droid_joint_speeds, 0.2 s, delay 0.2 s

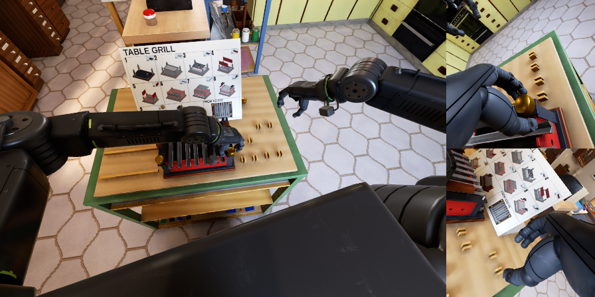R joints 113 98 -122 128 75 -41 9, 423 -332 213, 9 5 -99, 90 42 10, 40, tips 12 13 104, 20 66 105, 6 66 105, -9 34 55, -18 32 50. L joints 79 13 -102 104 63 -44 21, 383 -133 126, 0 1 -100, -18 98 1, 36, tips 12 -15 105, 20 -64 106, 5 -63 105, -8 -34 55, -18 -32 50. Torso joints 734. Base. Head -18 59. Camera 117 -23 628, 48 -16 -86, -31 -95 0

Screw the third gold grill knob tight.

[0.00, -0.01, 0.00, -0.01, 0.00, 0.01, 0.00, 0.50, 0.000, 0.000, 0.000, 0.000, 0.000, 0.000, 0.000, 0.000, 0.000, 0.000, 0.000, 0.000, 0.000, 0.000, 0.000, -0.01, 0.00, 0.02, 0.01, -0.05, -0.05, 0.10, 0.56, 0.000, 0.000, 0.000, 0.000, 0.000, 0.000, 0.000, 0.000, 0.000, 0.000, 0.000, 0.000, 0.000, 0.000, 0.000, 0.000, 0.000, 0.000, 0.00, 0.00, 0.00]
